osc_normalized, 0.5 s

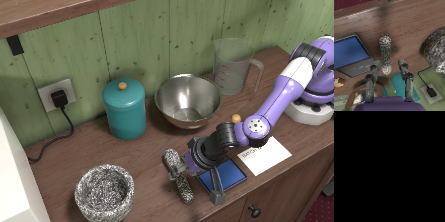R 469 38 59, 21 -36 -91, 95 -13 27, 44. Camera 719 393 737, -34 -59 -73, -86 51 -1

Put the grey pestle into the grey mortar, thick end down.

[0.014, -0.037, -0.195, 0.031, -0.008, -0.059, -0.07]
